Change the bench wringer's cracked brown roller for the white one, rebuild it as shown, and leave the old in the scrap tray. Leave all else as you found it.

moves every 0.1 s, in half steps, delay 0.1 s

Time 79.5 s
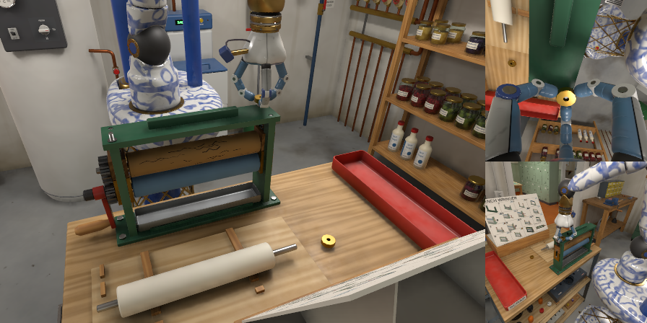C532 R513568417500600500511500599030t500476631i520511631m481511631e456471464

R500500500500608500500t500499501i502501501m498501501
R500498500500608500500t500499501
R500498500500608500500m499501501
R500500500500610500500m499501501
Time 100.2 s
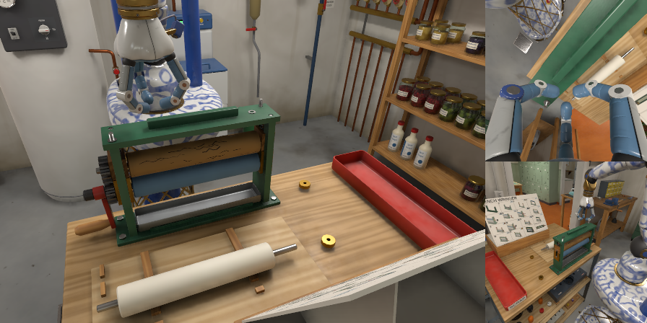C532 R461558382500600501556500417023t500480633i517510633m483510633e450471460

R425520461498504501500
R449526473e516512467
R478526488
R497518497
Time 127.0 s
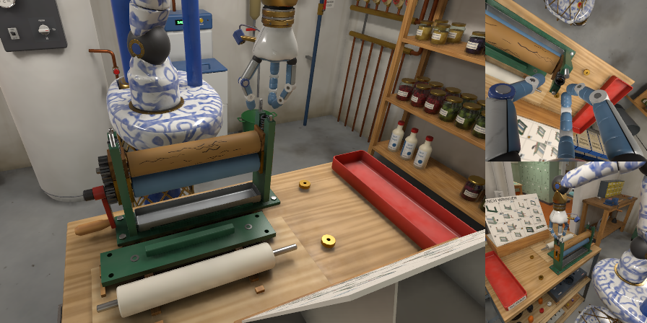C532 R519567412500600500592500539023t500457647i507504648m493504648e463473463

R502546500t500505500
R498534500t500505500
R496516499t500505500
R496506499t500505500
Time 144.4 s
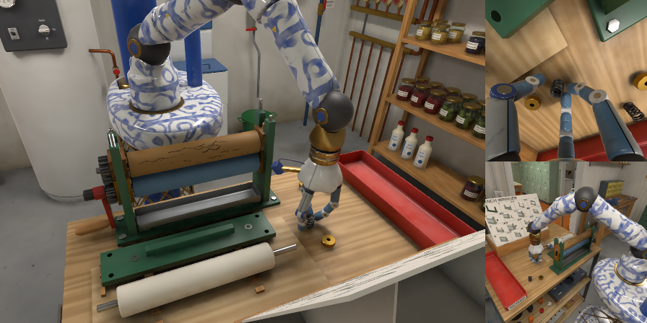C532 R544624390500600500562500579028t500453647i509505648m491505647e500511436

Ri500500499
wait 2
R500494500t500513501i520512500m479512500
R501486502t500507501i525515500m475515500
R501466502t500499500i527515500m474515500
R500446500
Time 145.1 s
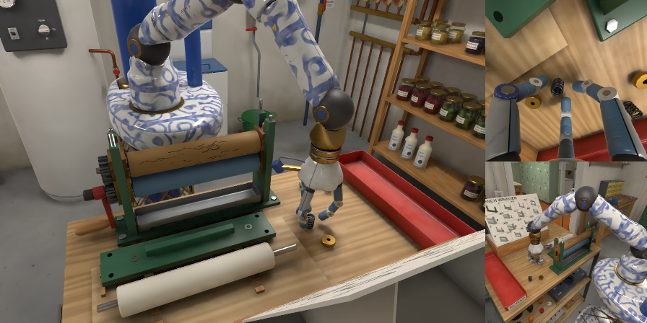C532 R544622390500600500562500579044t500462647i522513647m477513647e500510437

R500420500
R500402502t500498500
R500394502
R500392500500502500500e476460523
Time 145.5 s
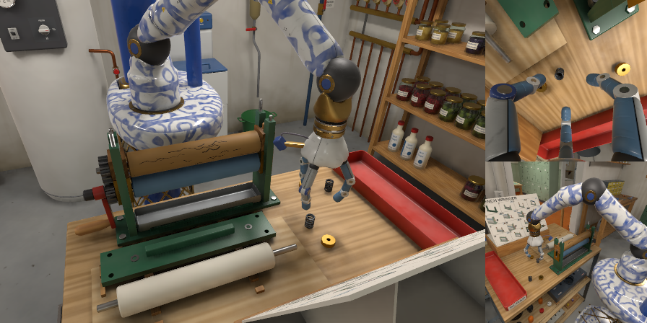C532 R544606390500600500562500579072t500456647i539522647m462522647e495501440

R500392500502508500500e480466524
R500392500502514500500
R492394500500528500500
R478398499500540500500
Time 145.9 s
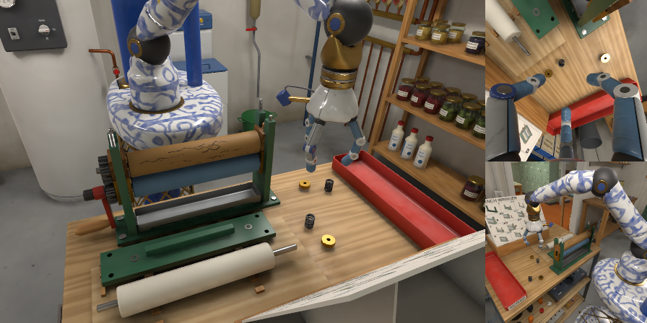C532 R544579390500600500568500573073t500455647i539522647m462522647e488491446

R453410499502544500500
R429426497502546500500
R410446496502546500500
R400462496501546502500
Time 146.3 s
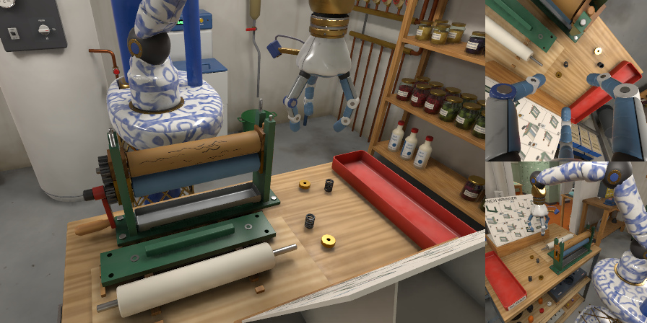C532 R532561389501600500588499547073t500455647i539522647m462522647e478482451

R394476494501544502500
R392486494501544502500
R390490495500544500500
R390492495500544500500
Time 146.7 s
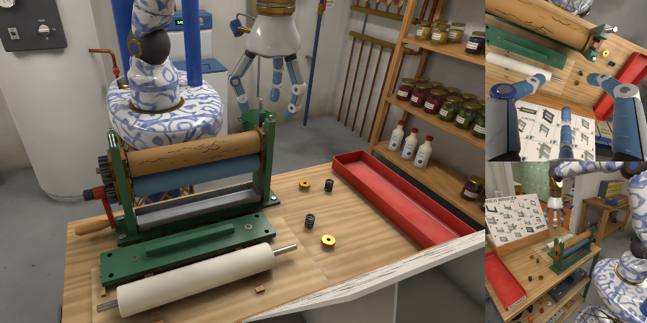C532 R509556388500600500599500515073t500455647i539522647m462522647e465475456

R392492496501544502500
R392490494501542502500
R392490494501542502500
R390490495501544502500
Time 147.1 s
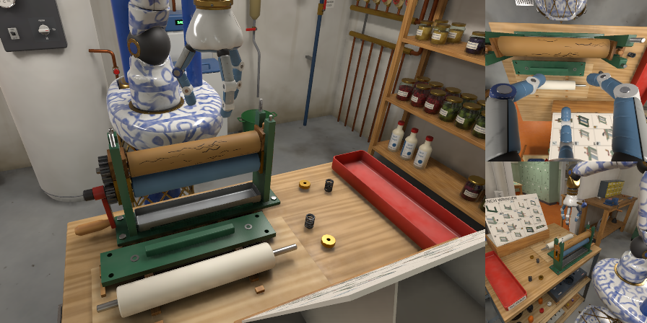C532 R489554386501600500599499486073t500455647i539522647m462522647e457472459

R392492496502544500500
R394492494502542499500
R393498490506536493500
R393506484510530484500e499506477
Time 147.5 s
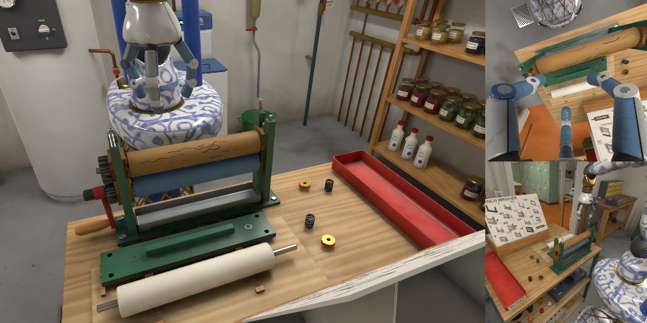C532 R465552385502600501589499455073t500455647i539522647m462522647e448470462

R395518476515520471500e517518438
R399528469520512460500
R406540464523506448500
R418550465524502438500
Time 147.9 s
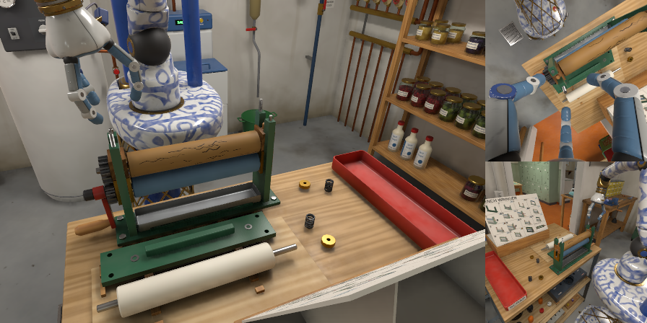C532 R443556380523597511579488440073t500455647i539522647m462522647e450474449

R436558474524502436500
R457562483524500436500
R475564492524500438500e401596409
R489566495523500440500e390592438
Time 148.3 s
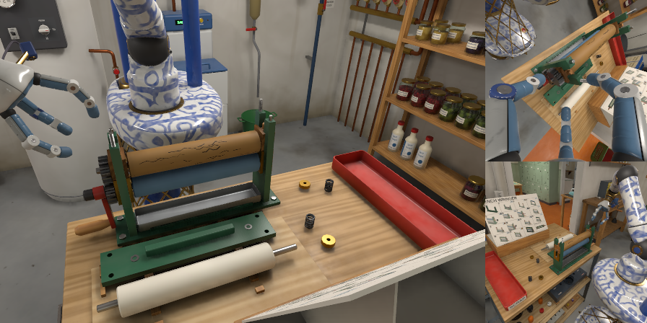C532 R430567374563572528568466435073t500455647i539522647m462522647e437493417

R496564499525500442500e387596456
R500564500525502442500e381602474
R502564500524502446500e369608496
R501558502521500450500e371616515
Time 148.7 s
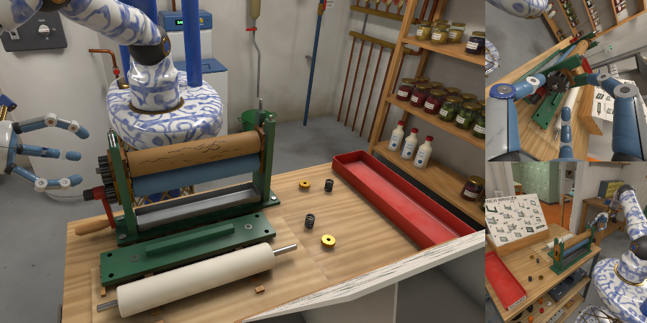C532 R429581374588527538547453425073t500455647i539522647m462522647e405521407

R502540500514500462500e402598523
R504524499508502477500e440568518
R504512501505502489500e473534510
R502504500e491510504
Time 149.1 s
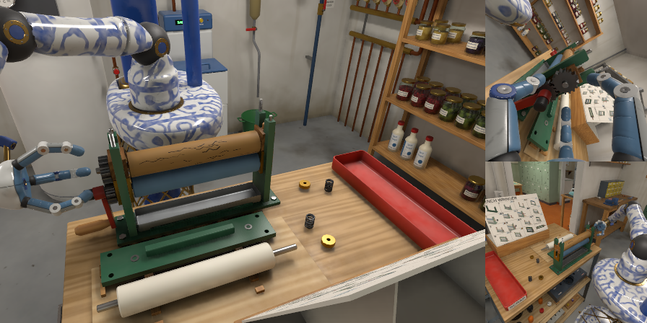C532 R429588374592502540535450421073t500455647i539522647m462522647e391535409

hold
hold
hold
hold
hold
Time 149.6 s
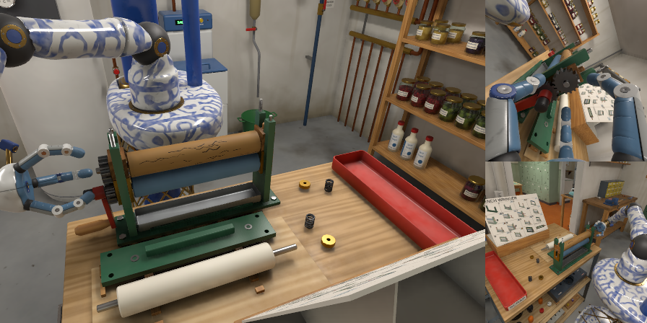C532 R429588374592500539534450420073t500455647i539522647m462522647e390537410

R509500504t500505500i495498500m505497500
R520500509e494490507
R530498514t500505500i495497500m505497500e491484512
R532498514t500505500i495497500m505497500e495480511
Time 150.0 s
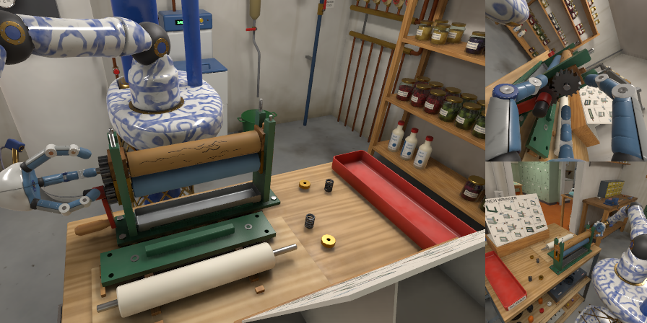C532 R433588376592500539534450420063t500460647i535520647m466519647e389535411

R526498511t500506500i495497500m506497500
R519500507t500506500i495497500m506497500
Rt500506500i495497500m506497500
R502498500t500506500i495497500m506497500
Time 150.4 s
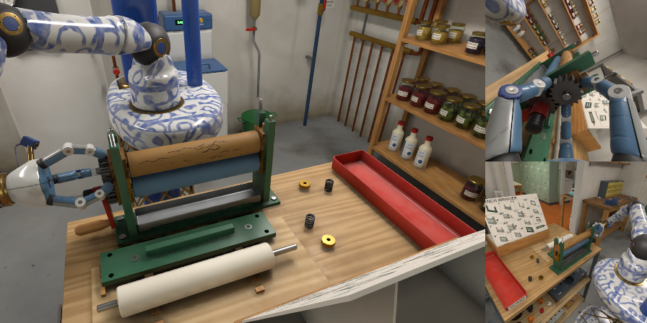C532 R437588378592500539534450420051t500466647i530517647m472516647e389533412

Rt500506500i495497500m506497500
Rt500501500i495497500m503498500
Rt500510496i487492495m514492494
Rt500521491i475486487m526485486
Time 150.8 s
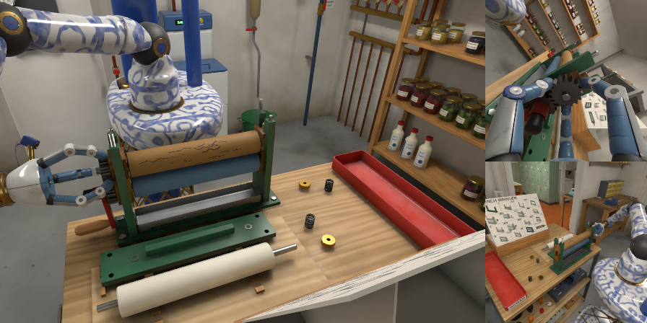C532 R437588378592500539534450420043t500470647i527515648m475514648e389532412

Rt500525489i470483482m530482481
Rt500526488i469482481m532481479
R500500502t500526487i468481480m533480478
hold
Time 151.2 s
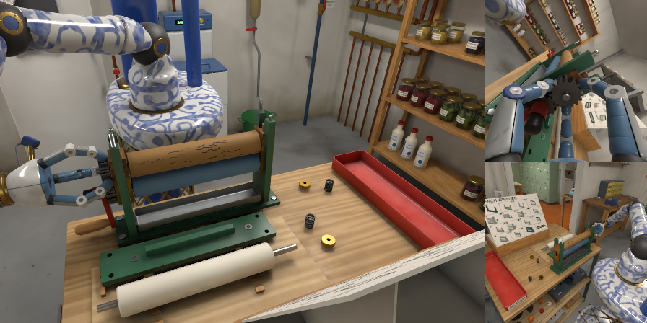C532 R437588378592500539534450420040t500472646i525514646m476514647e389532412

Rt500526488
hold
hold
R497500497
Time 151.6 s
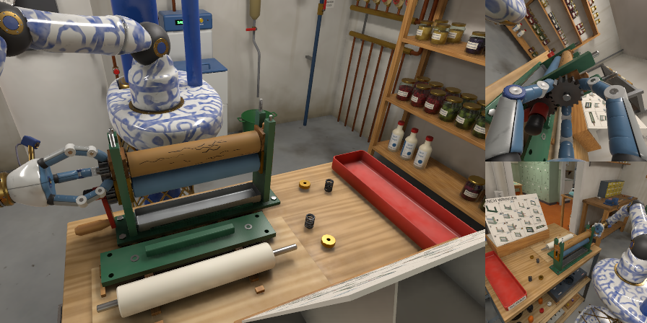C532 R437588378592500539534450420040t500472646i525515646m477514647e389532412

R491498496
R483498494
R478500490
R474498489
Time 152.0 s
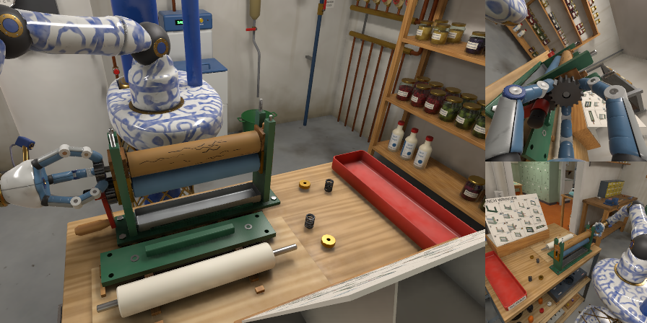C532 R434588377592500539534450420040t500472646i525515646m476514647e389533412

R472494489499500506500e485510509
R478472490490500524500e488460522
R485448494483500543500e512400528
R494434499478500554500
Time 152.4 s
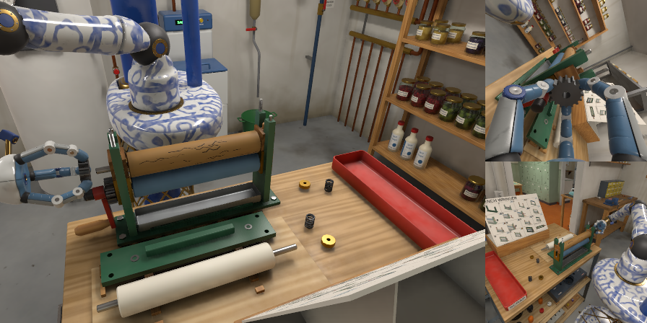C532 R429583374590518538542451424040t500472646i525515646m476514647e388525415

R498430500475500560500
R503430503474500562500
R511428505474498564500
R521430507474498564500
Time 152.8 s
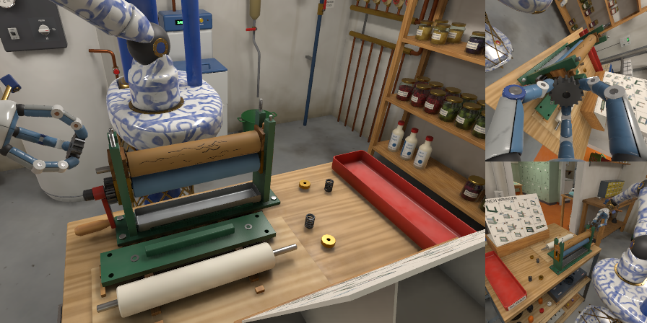C532 R429572374575558532560459431040t500472646i525515646m476514647e398502423

R534432513473500566500
R554436522473500566500
R575440531473500566500
R589450532475500560500
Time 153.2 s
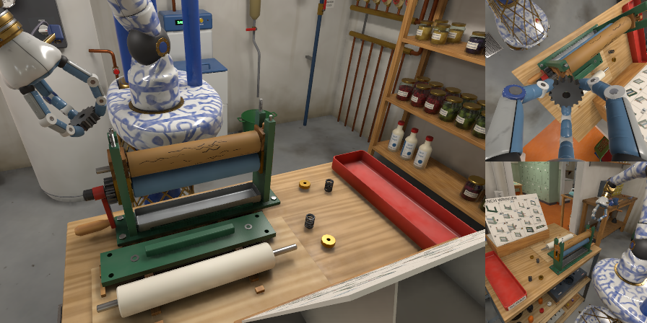C532 R437559378537592516576480438040t500472646i525515646m476514647e420478442

R598460530479498550500
R605474524486498538500
R607484516492500525500
R607496510495500513500
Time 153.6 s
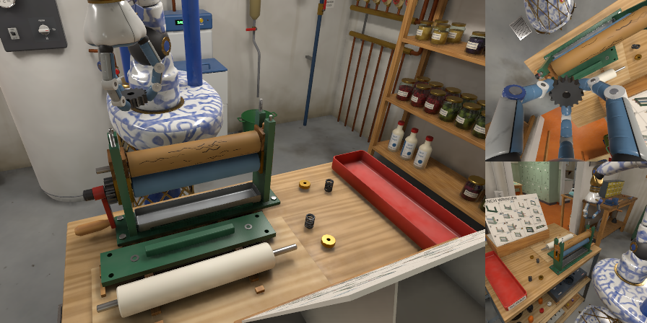C532 R458552384504600502580498440040t500472646i525515646m477514647e438470460

R606504504
R607508502
R607508500
R609508500
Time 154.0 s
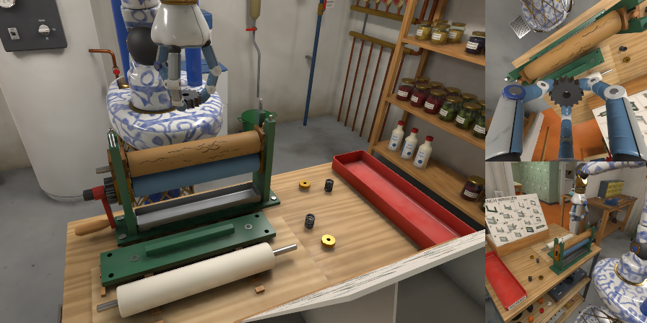C532 R484553385499600500580501440040t500472646i525515646m477514647e443472453

R609508500
R607510502
R607510502i467482480m532479478
R607512502
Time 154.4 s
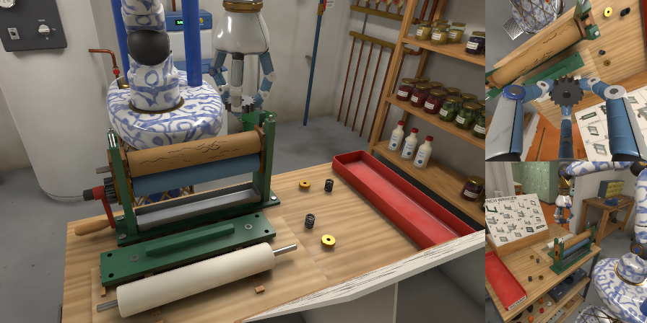C532 R505555386499600500580501440040t500472646i525515646m477514647e448475444

R605518499
R599532500
R593550500
R584564500
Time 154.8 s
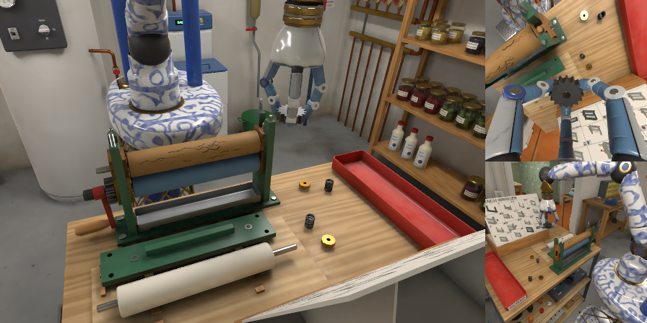C532 R530563386500600501580501440040t500472646i524515646m476514647e464486431

R576572500
R572578501498500500500
R568582500
R560588498
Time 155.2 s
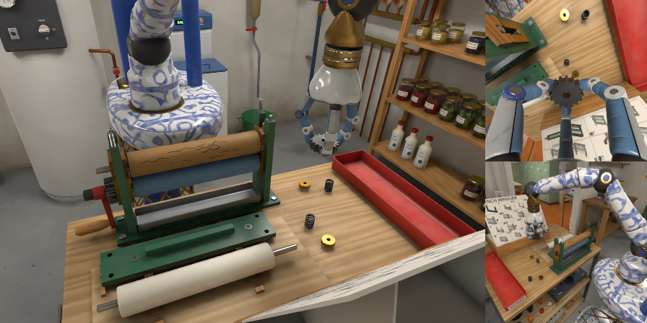C532 R545577387499600501580501440040t500472646i524515646m476514647e474495426

R550592498
R544596498
R541598500
R539598499e539570483
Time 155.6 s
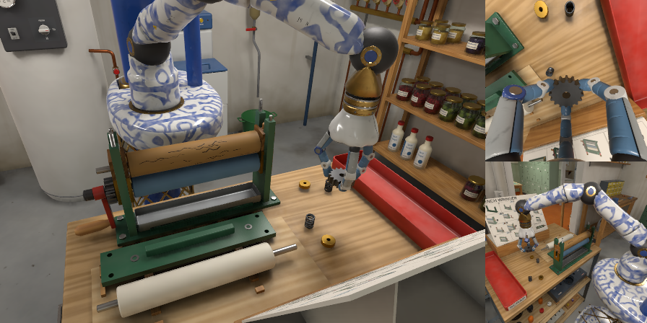C532 R557601387499600501580501440040t500472646i524515646m476514647e489512421

R535598498i469481480m533481478
R521596497
R507588498
R499562498
